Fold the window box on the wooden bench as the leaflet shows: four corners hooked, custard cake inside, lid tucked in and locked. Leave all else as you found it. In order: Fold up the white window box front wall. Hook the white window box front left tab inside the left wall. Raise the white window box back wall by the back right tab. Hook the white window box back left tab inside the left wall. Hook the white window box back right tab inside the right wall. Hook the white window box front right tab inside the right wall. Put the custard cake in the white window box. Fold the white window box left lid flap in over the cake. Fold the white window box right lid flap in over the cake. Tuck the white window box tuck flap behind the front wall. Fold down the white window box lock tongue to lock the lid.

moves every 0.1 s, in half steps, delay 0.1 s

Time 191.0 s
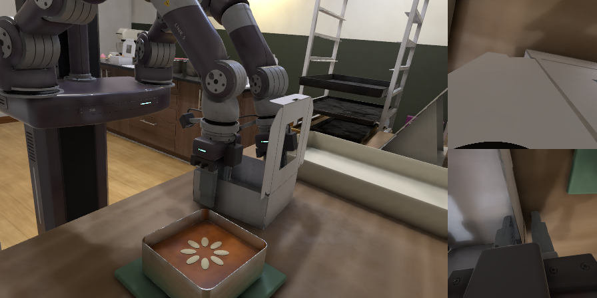C519 R504572380501600500448500415026e456469400 L540574401522597486448500415026e492474451

R496418499488494483500 L485444510
R493412489488486483500 L483434512
R488440469491466493500 L486430514500506498500
R484478452494448503500 L492436515498512498505
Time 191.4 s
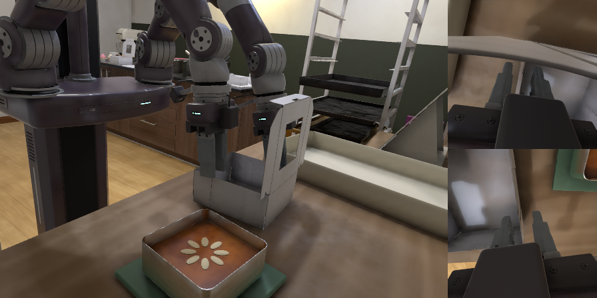C519 R503555378513599492455499411030e447456404 L537561403522596486447500415029e489465454

R483496444497440506500 L504446518494522497500
R481498444495436509500 L515456522491534493500
R479498446495436507500 L517462524491540491500
R479500446495438507500 L517462526489540489505
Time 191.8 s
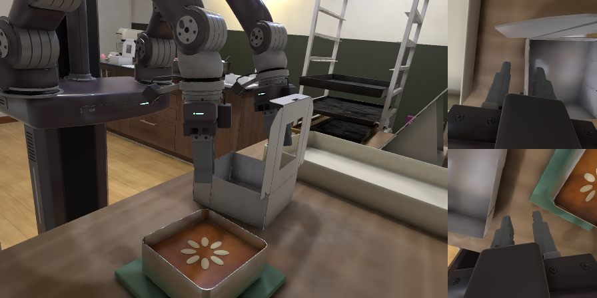C519 R500554366511599494500494400030e444456398 L539550407522594476431498428034e486456462

R481502444493438507500 L517462526489538491500
R481504444493436507500 L519462526491540491503
R479506444495436507500 L519462524489540491500
R479504444495440507500 L515464524489538491500
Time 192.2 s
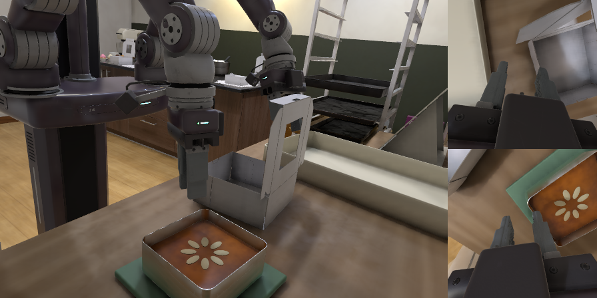C519 R496555353509599495547491412030e443459391 L543542412519590461413498451042e487451471

R482504454495448507500 L511468521491534493500
R488502465495460505500 L508474517493526495500
R494500481496478502500 L505486509498514496500
L502494504500506498503
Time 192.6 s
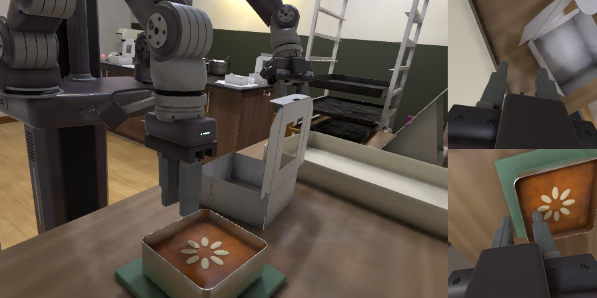C519 R493556344507600494575491434030e443463386 L545536416514587452404500472042e488449477

hold
hold
hold
hold
R500508500495500493500
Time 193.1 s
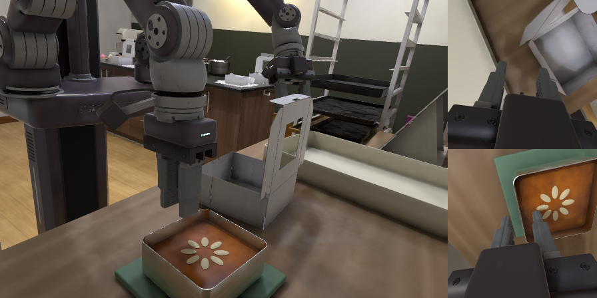C519 R493556344506600494575491435030e443463385 L546536416513587452404500473045e488450477

R500518500490500487497
R498526500486500484500
R498528502484500482497
R498526502486500482500
